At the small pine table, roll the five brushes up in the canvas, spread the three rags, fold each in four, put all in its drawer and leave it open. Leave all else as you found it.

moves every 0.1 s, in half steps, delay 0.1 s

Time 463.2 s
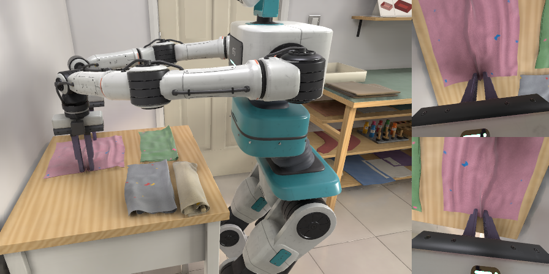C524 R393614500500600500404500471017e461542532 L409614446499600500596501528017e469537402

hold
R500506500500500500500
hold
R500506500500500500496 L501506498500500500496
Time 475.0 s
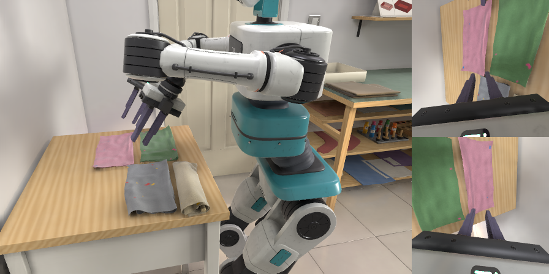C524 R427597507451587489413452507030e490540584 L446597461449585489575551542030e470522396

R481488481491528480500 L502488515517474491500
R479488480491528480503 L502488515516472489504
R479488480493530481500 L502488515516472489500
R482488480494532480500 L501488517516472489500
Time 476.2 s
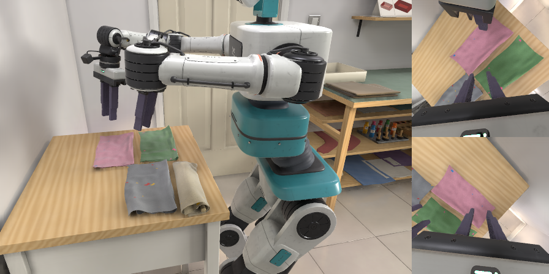C524 R414590494488599497430494571037e467536555 L448590471477597495536514592037e469527400

R484494483502526489500 L500494512507476492500
R485496486502524489504 L501494510505478491504
R487494487502520489500 L500494512504480493500
R488494488502518492500 L499496509506482494500
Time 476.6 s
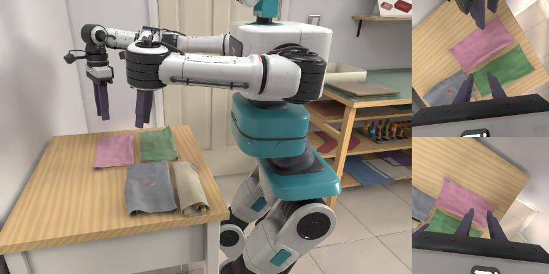C524 R411588490498600499446500584041e463534544 L448588474485599496518507598041e469527402

R491496492503516495500 L500496507505484496500
R492498493502512497500 L499498506502488497500
R494498494502508497500 L500498504502492497500
R495498497501506498500
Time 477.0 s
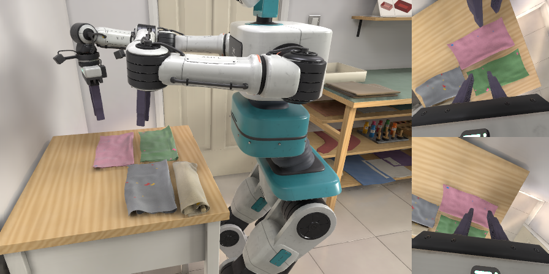C524 R409587488504600501456501590041e461533537 L448587476489599498506503600041e469528404

L500500500500498500500
hold
hold
hold
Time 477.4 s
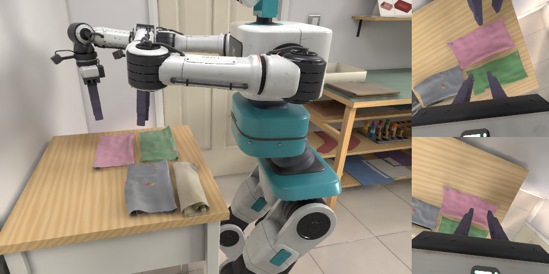C524 R408587488505600501458501591041e461532535 L448587476490599498504503600041e469528404

R501508494500502500500 L492506505500496500500
R504518486500506500500 L484516511502490501500
R506530475500512500500 L474530517501482503500
R507540469500514500500 L464542520502476504500
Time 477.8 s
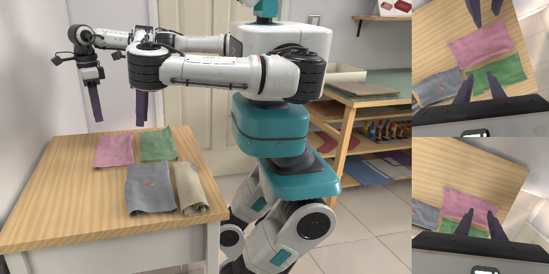C524 R408589486505600501460501592041e461533535 L446589477490599498500502600041e469529405

R506548466500514500500 L462548524502474504500
R508550467503514499500 L460550520502474504500
R507548474502512501500 L465548516502480504500
R503544483500510500500 L472544511502486504500
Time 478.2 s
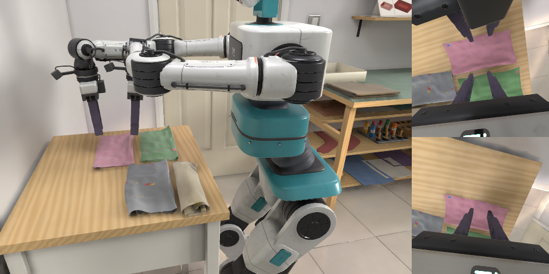C524 R410599479505600501471500596041e460538530 L438599482488599496481501598041e470534413

R501540491 L480538506
R500536496 L486534501
R500532500 L489530498
R502526501 L494526499
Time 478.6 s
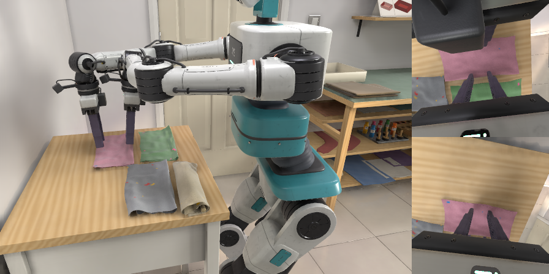C524 R410608477505600501475500597041e461543528 L433608483487599496475500597041e470539416

R500522500 L498522499e500504500
R500520500 L498518499
R500514500 L498512499
R499510502 L500510500
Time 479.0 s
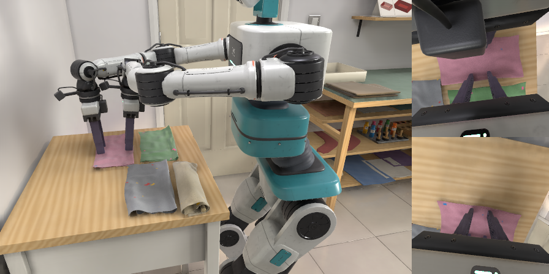C524 R410612477505600501475500597041e461545528 L432612483487599497475500597041e470540416

hold
hold
R499506502500500500495 L500504500500500500495
hold
hold
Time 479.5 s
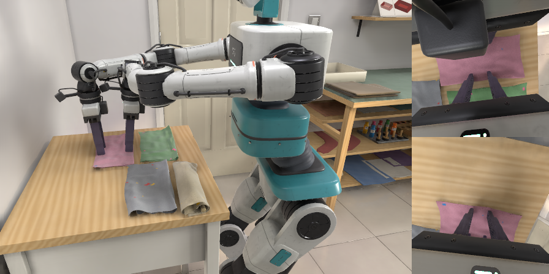C524 R410614477505600501475500597041e461545528 L432614483486599497475500597041e471541416

hold
hold
hold
hold
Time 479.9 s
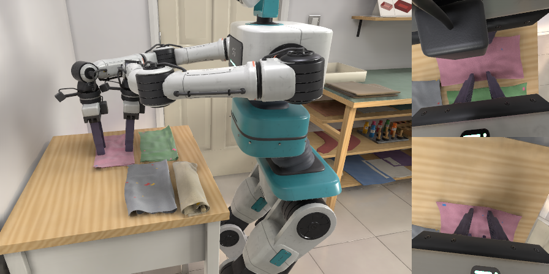C524 R410614477505600501475500597041e461545528 L432614483486599497475500597036e471541416

hold
L500504500500500500504
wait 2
R500506500500500500495 L500504500500500500495
hold
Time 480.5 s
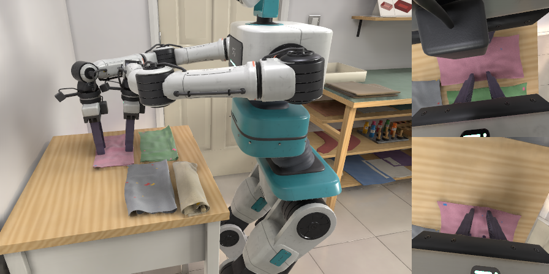C524 R410614477505600501475500597037e461545528 L432614483486599497475500597038e471541416

hold
hold
hold
hold
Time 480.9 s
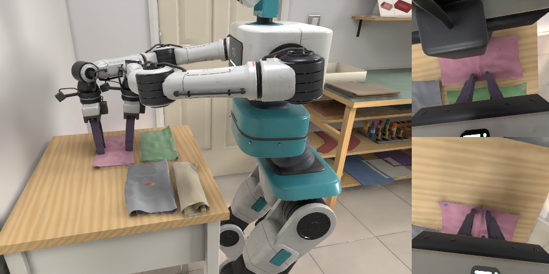C524 R410614477504600501475500597032e461545528 L432614483486599497475500597032e470541416

R500506500501500498495 L500504500500500500496
hold
hold
hold
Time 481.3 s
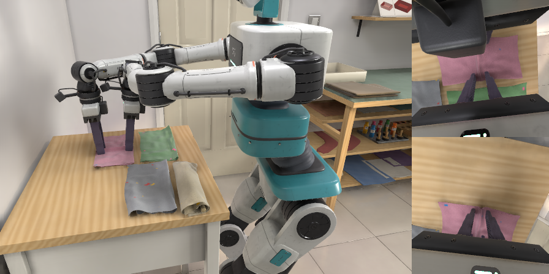C524 R410614477505600501475500597032e461545528 L432614483486599497475500597028e470541416

R502506501500500500495 L500504500499500497494
hold
hold
hold
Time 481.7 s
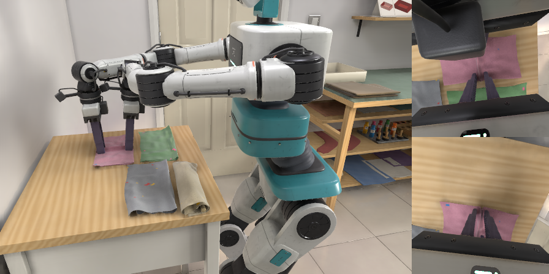C524 R410614477504600501475500597022e461545528 L432614483487599497475500597022e471541416

R502506501499500497496 L500504500500500500496
hold
R500506500
hold
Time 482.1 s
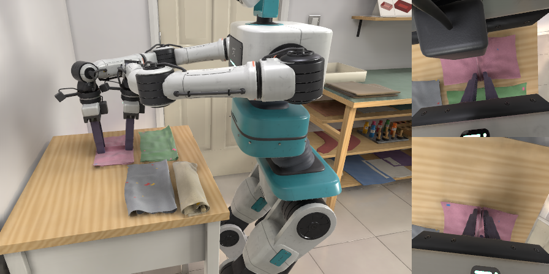C524 R410614477505600501475500597019e461545528 L432614483487599497475500597018e471541416

R500506500500500500494 L500504500500500500495
hold
hold
hold
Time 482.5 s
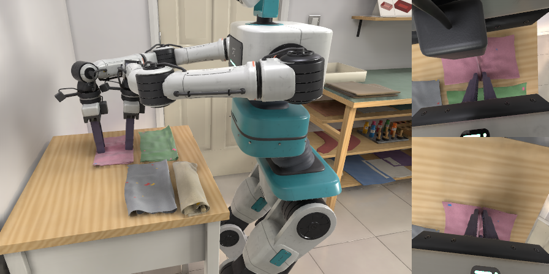C524 R410614477505600501475500597013e461545528 L432614483486599497475500597013e471541416

R501506503500500500496 L500504500500500500496
hold
hold
R500506500
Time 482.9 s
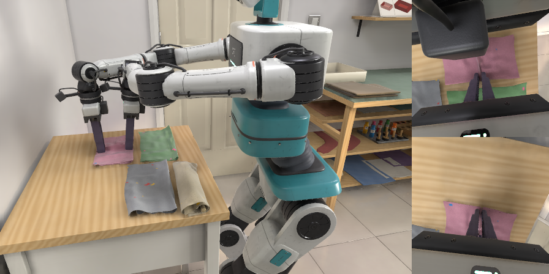C524 R410614477504600501475500597009e461546529 L432614483486599497475500597009e471541416

R500506500501500498497 L500504500500500500497
hold
R500506500500500500504 L500504500500500500503
hold
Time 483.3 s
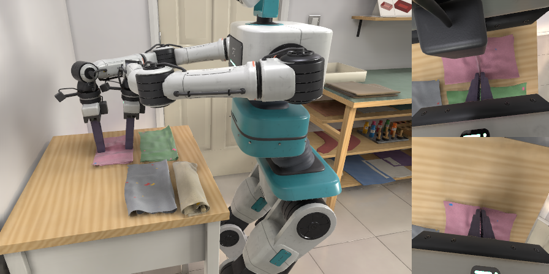C524 R410614477505600501475500597004e461545528 L432614483486599497475500597004e471541416

R502506501501500498495 L500504500498498499495
hold
L500504500501500498500
R500506500
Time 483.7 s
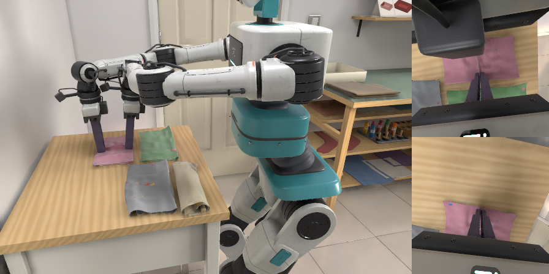C524 R410614477505600501475500597005e461545528 L432614483486599496474500597005e471541416

hold
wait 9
R499500502 L501496498
R499492502500502500500 L501490498500502500500
R500478500500504500500 L500478500500504500500
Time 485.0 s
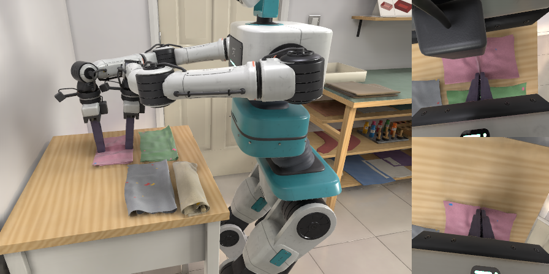C524 R410613477505600501475500597003e461545528 L432613483487599497475500597003e471541416

R500466500500504500500 L500468500500504500500
R500462500500504500500 L500464500500504500500
R500464500 L500464500
R499462502 L500462500500502500500
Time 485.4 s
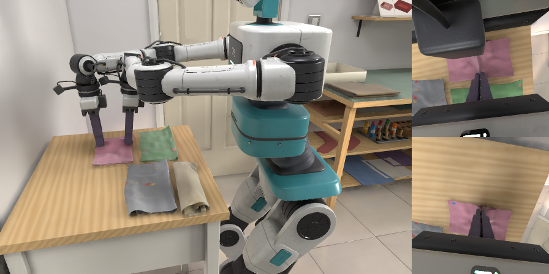C524 R410607477505600501478500597003e461542529 L432607483486599497478500597003e470538415

R499460502502500501500 L500460500
R500458504504500500500 L501458503503500499500
R500456504504500500500 L500456504506500501500
R500456504506500501500e500486496 L500456504506502501500e497474489
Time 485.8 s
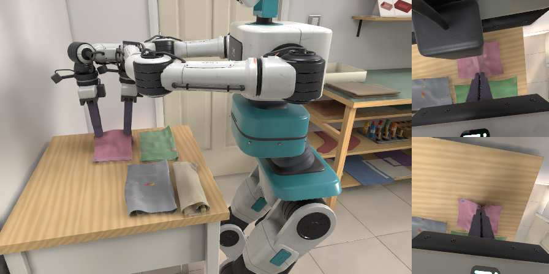C524 R410600477504600502478499598003e460538528 L432599483486599498478499598003e470534415

R499456506506500501500e498472492 L499458506506502501500
R498462508509500501500 L498462508506500501500
R497466512509500501500 L497466510509500501500
R496472521511498505500 L496472519512502503500
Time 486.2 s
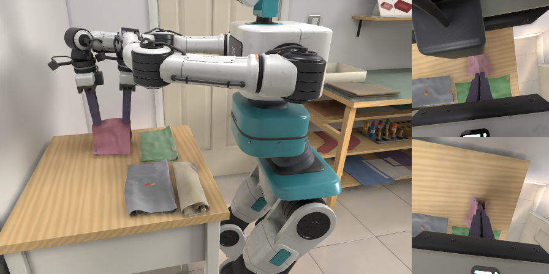C524 R410589479504600507478494597003e460532527 L432589484485599503479494598003e470528413

R492474533515498507500 L494474529515504507500
R490476543518500509500e503472511 L493474543517504510500
R492478549520500510500e504464516 L492478549519502511500
R493484543515500509500e503472518 L493484543516502508500
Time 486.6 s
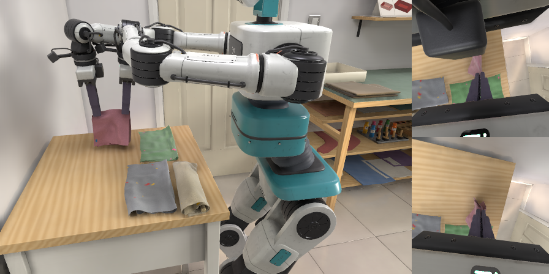C524 R408583485499598518478482596003e460527528 L430583490481597514482483597003e470528411

R493490531510500506500e503482514 L495490532513504506500
R495494516 L495494516507502504500
R499498506502500501500
R500500500502500501500 L500500500
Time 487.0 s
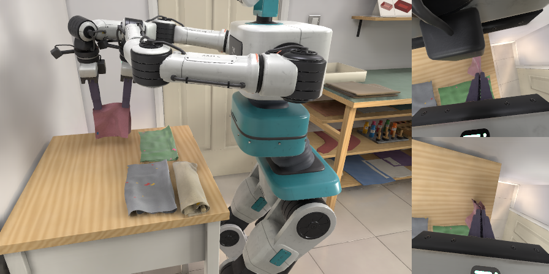C524 R407580492494596526479473594003e461522531 L429580497476594523484473595003e470528412

hold
hold
hold
hold
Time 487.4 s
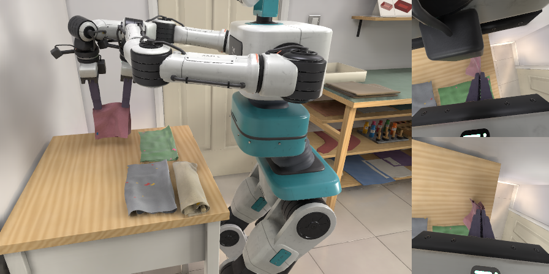C524 R407580492494596527479473594003e461522531 L429580497476594523484473595003e470528412

hold
hold
hold
hold
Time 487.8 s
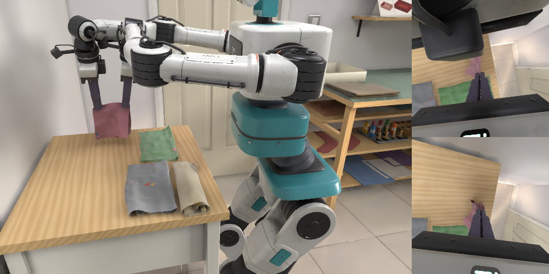C524 R407580492494596527479473594003e461522531 L429580497476594523484473595003e470528412

hold
hold
hold
hold
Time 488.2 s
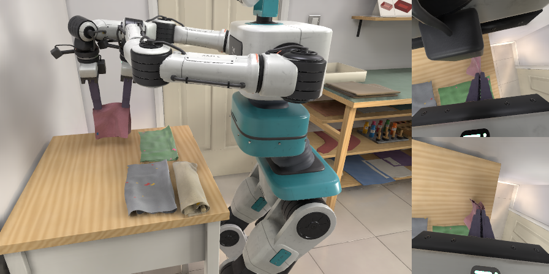C524 R407580492494596527479473594003e461522531 L429580497476594523484473595003e470528412

hold
R497504512508500502500 L497504512508502502500
R494508525514500504500 L494508525515504507500
R492512528517500506500e501496498 L495512527517504506500
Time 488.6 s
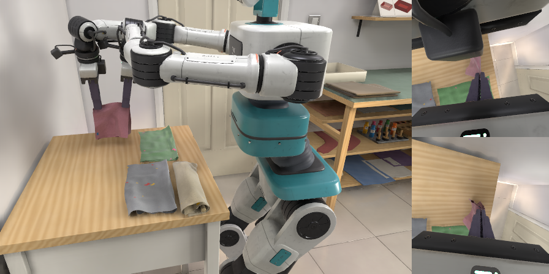C524 R407581494493596529479470593003e461522530 L429580498476594525485471594003e469529411

R494516525517500506500e501488494 L494514525517504506500
R498520515511500505500 L496520514512502503500
R500522504505500503500 L500524504506500501500
R501524498 L501524498503500502500
